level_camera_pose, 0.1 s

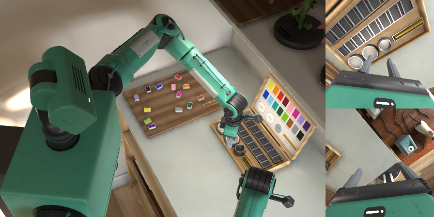R 218 1272 621, 0 100 0, -12 0 -99, 110. L 213 1448 1036, 1 100 -1, -31 0 -95, 45. Camera 1509, -3 77 64, 100 4 0
R554818405500600500488500401110 L553862509501600499469500405045

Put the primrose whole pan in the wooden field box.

L540862517501600499474500403045
